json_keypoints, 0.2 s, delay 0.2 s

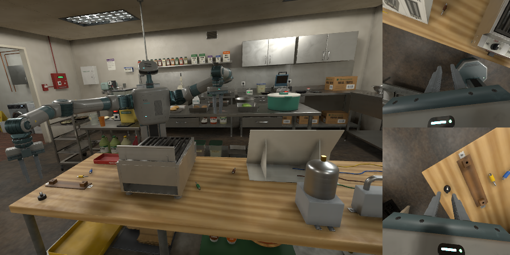R 681 -647 118, 0 0 -100, -42 91 0, 36. L 544 384 304, -1 0 -100, -2 -100 0, 29. Base. Camera 1675 -146 553, -92 28 -27, 30 95 -6
{"right": {"points": [681.3, -646.8, 238.4, 692.9, -672.3, 118.4, 669.6, -621.9, 118.3]}, "left": {"points": [545.1, 384.6, 423.9, 543.7, 360.0, 303.9, 544.8, 408.9, 303.8]}, "base": [0.0, 0.0, 0.000]}

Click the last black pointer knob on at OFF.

{"right": {"points": [681.4, -647.2, 238.0, 693.3, -672.8, 118.1, 670.0, -622.4, 117.9]}, "left": {"points": [544.8, 395.4, 427.7, 544.5, 371.4, 307.7, 544.7, 420.3, 307.8]}}
